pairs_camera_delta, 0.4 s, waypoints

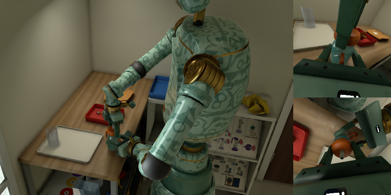R -149 151 1269, -5 84 53, 46 49 -74, 56. L -150 195 1293, -72 -19 67, 69 -36 63, 61. Base. Camera 909, 5 -84 -53

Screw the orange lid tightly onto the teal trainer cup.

R: position x=-1 y=+2 z=+2 rotation rx=-2.4 ry=+41.0 rz=+26.2 grip=-16 | L: position x=+0 y=+0 z=+0 rotation rx=-0.2 ry=+0.0 rz=-0.2 grip=-15 | base forward=+0 left=+0 turn_left=+0.0
